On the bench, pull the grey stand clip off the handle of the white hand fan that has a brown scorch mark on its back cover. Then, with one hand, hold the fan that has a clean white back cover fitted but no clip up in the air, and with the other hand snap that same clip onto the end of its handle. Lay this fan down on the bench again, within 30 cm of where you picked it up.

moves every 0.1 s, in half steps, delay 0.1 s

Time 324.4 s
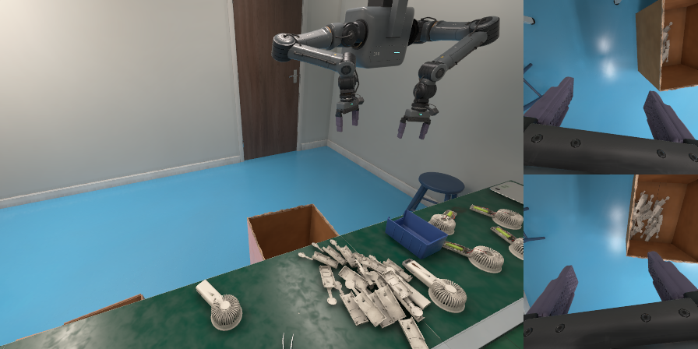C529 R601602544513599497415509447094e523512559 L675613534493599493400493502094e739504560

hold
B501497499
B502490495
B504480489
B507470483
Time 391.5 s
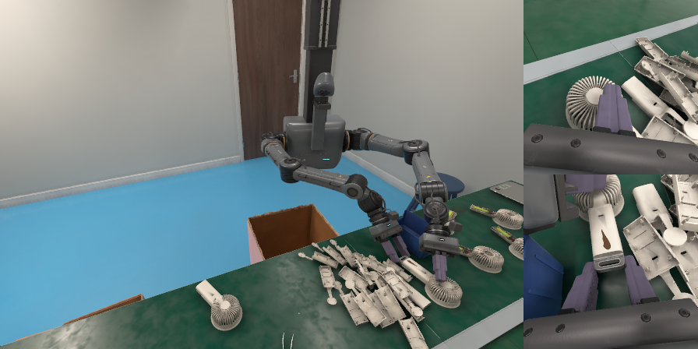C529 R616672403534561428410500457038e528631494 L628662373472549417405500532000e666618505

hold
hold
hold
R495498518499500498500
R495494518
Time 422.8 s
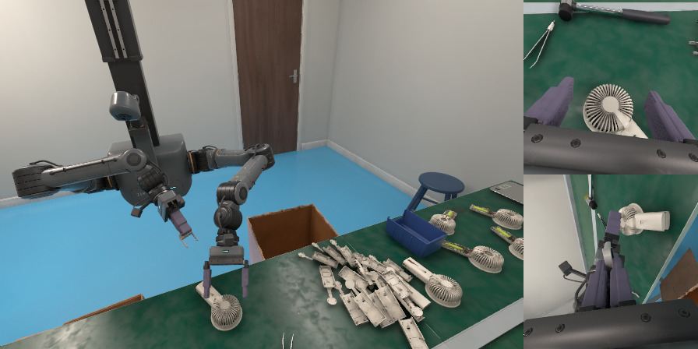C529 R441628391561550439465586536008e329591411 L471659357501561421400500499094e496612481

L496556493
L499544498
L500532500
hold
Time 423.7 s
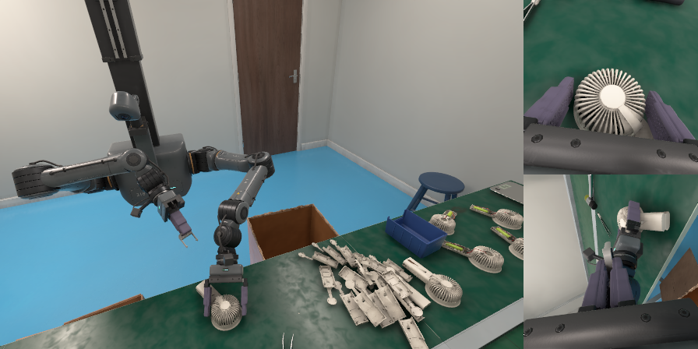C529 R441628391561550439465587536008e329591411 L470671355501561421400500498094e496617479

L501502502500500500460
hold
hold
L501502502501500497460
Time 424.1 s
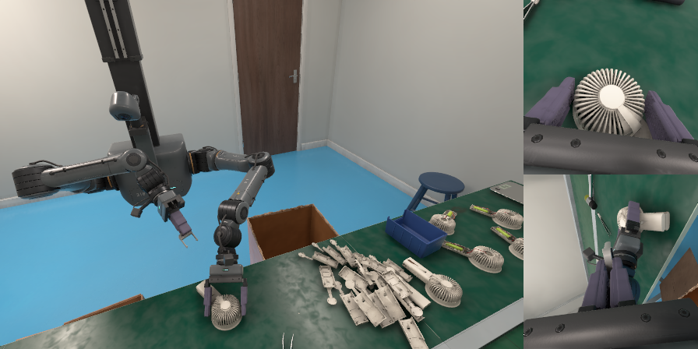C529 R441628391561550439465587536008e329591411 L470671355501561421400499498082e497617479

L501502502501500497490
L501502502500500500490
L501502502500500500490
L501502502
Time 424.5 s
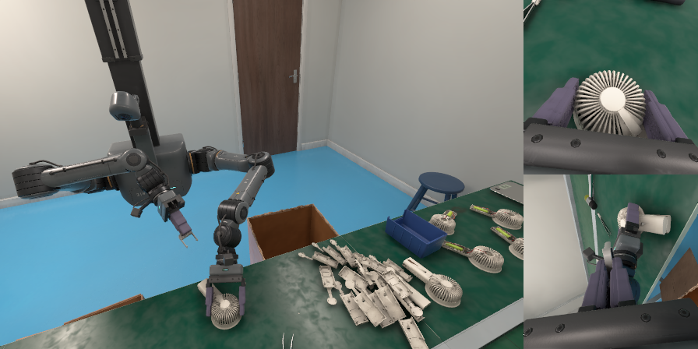C529 R441628391561550439465587536008e329591411 L470671355501561421400499498082e497617479

hold
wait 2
R501498497 L501476502
R502496492 L503448501503500501500e493468500
R504492488 L501438494508500509500e486462493
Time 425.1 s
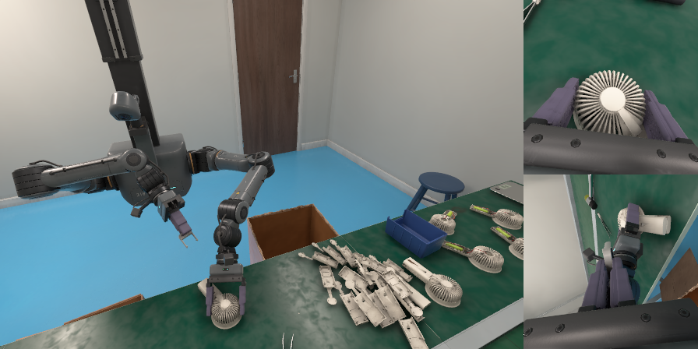C529 R441628391561550439465586536008e329591411 L470668355501562421400500498082e496614480

R502492484 L502448492515500516500
R502492484500498500500 L501458490519500518500
R501494487 L500468493519500518500
R502494489 L500476493519500518500
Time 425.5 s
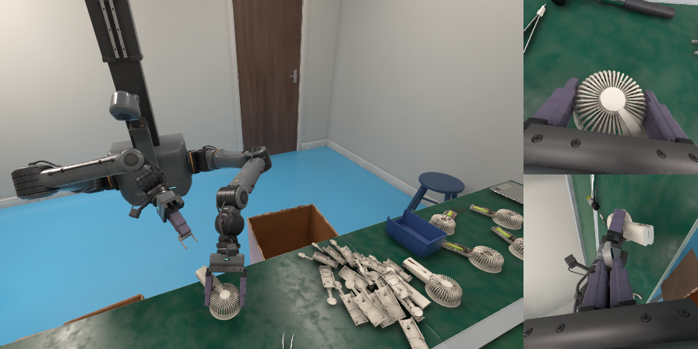C529 R442626388562550440464586535008e328591410 L471657354494570429401488497082e491608475

R502494489 L501476494518500520500
R501494490 L503476493518500520500
R501494490 L503478493518500517500
R502494492498498501500 L500480493515500516500
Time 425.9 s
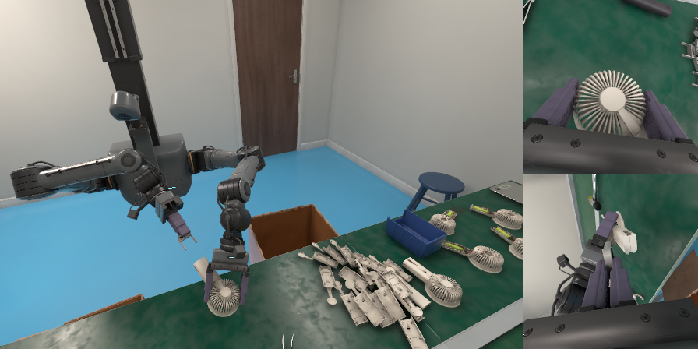C529 R442625386562550440464586535008e328591410 L471652352483578439404474495082e483605468

R500496493 L498484494513500513500
R501498494 L501488497511500509500
R502498496 L501490497507500507500
R501498497 L502494499503500505500
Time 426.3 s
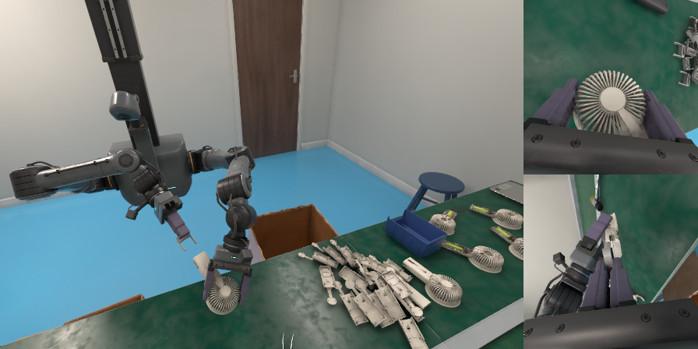C529 R442624384562550440464587535008e327591410 L471649351475581447406466492082e474603462

hold
hold
hold
R507504500498504501500
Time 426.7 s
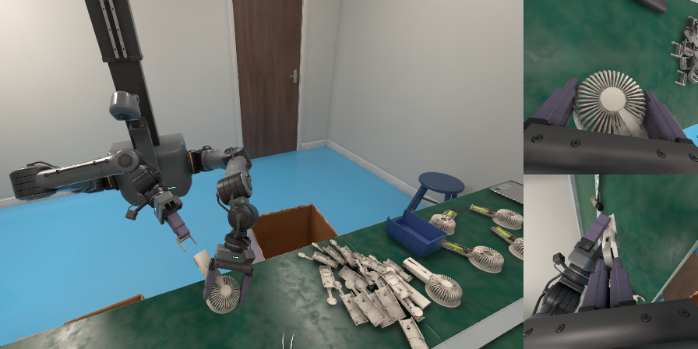C529 R442624384562550440464587535008e327591410 L471648351474581448407465492082e474603462

R516506499496508501500
R521506498496510501500
R518508498497510502500
R516508495
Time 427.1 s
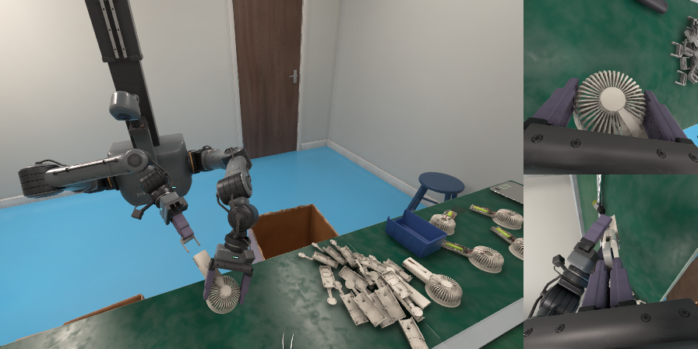C529 R447626383557549434465587535008e334590412 L472648351474581448407465492082e474603462

R512508492498504501500
hold
R502502499
hold
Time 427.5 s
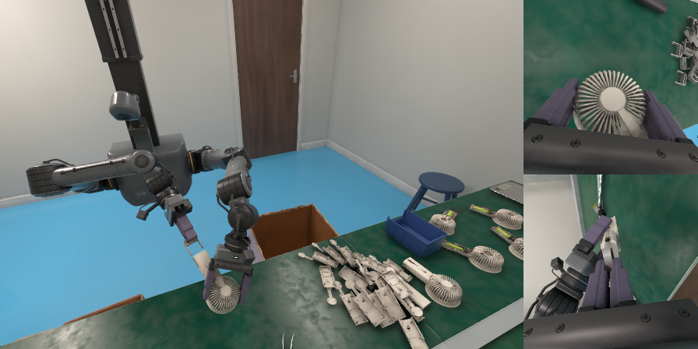C529 R448627382556549433465587535008e337591413 L471648351474581448407465492082e474603461

hold
hold
hold
R499498498
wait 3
R502502499500498500500
R503504498
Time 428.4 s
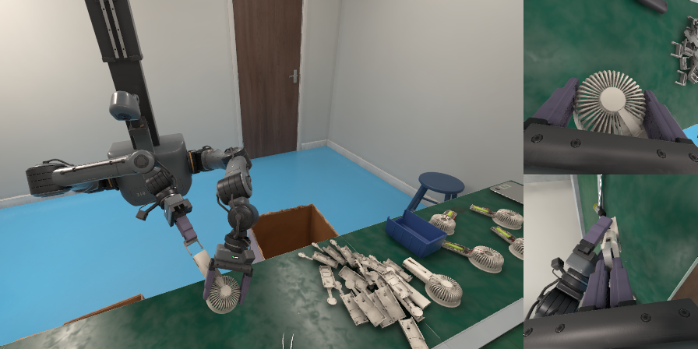C529 R448626382556549433465587534008e337591413 L471648351474581448407465492082e474603462

R505504497
R505502497
R503502498
R503502498
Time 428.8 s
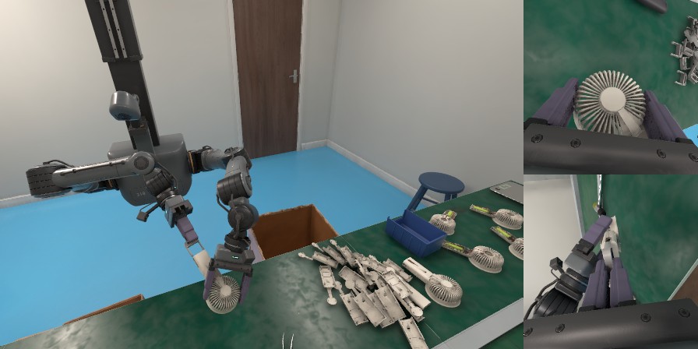C529 R448627381557549434465587534008e337591412 L471648351474581448407465492082e474603462

R502502496
R502502496
hold
hold
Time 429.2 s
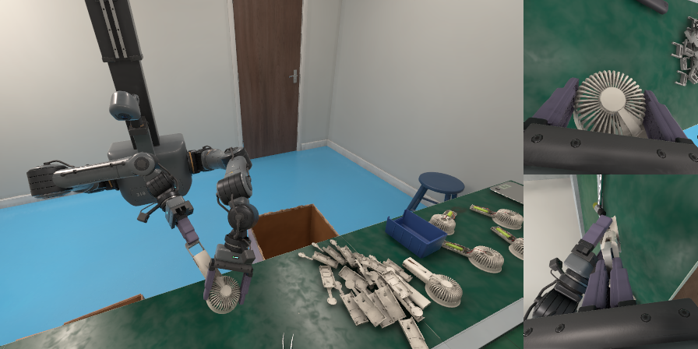C529 R449627381557549434465587534008e337592412 L472649351474581448407465491082e474603461

hold
R500500500
R498500501
hold
R500502500
hold
R502502499
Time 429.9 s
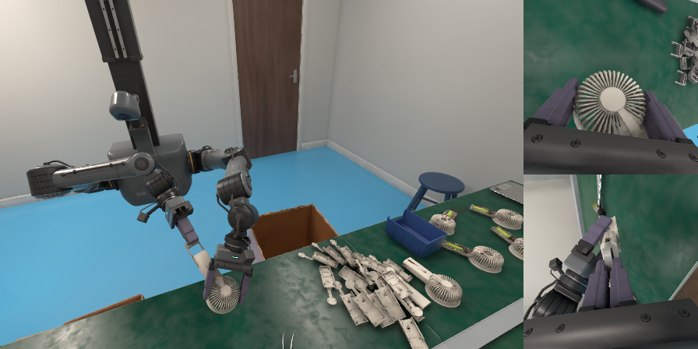C529 R449628381557549434465587534008e337592412 L471648351474581448407465492082e474603462

hold
R503502498
hold
hold
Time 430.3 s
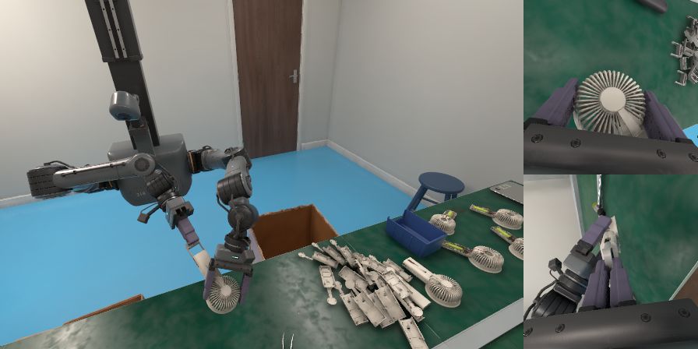C529 R449628381557549434465587534008e338592412 L471648351474581448407465492082e474603462

hold
R501502497
R503502493
R504504492
R507506493
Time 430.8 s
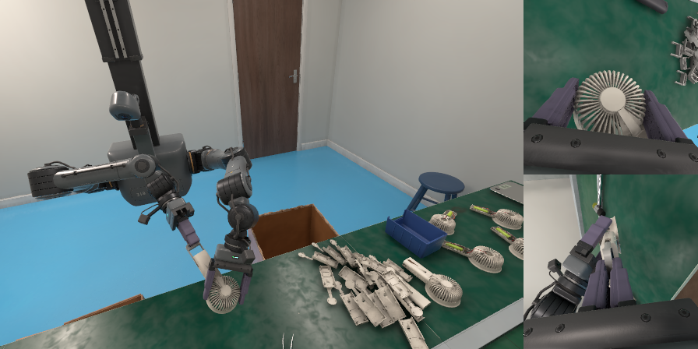C529 R450629380557549434465587534008e338593412 L471648351474581448407465492082e474603462

R507506493
R507504493
R507504493
R506504494
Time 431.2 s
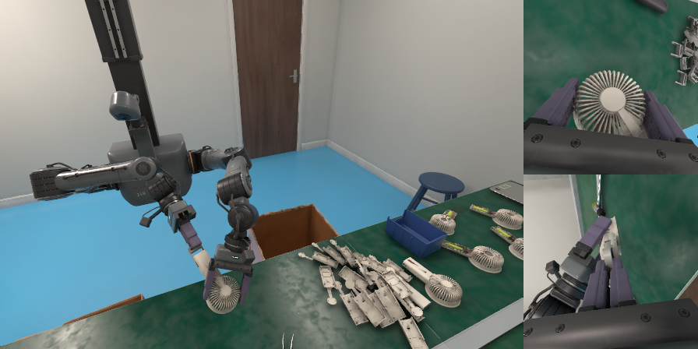C529 R451630378557549434465587534008e339594412 L471648351474581448407465492082e474603462

R502502496
hold
hold
R503502498
R505504497
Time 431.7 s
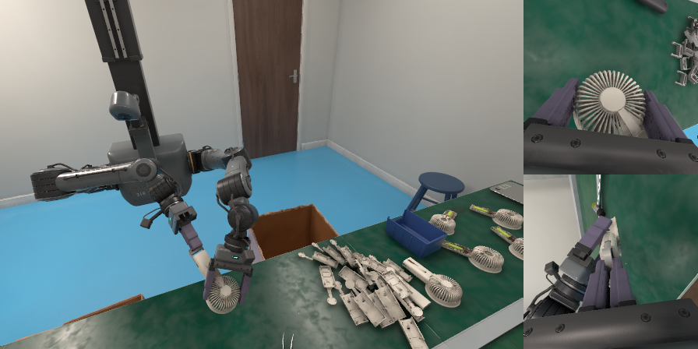C529 R452630378557549434465587534008e340594412 L471648351474581448407465492082e474603461

R505504497
R504502495
R502502496
R502502496
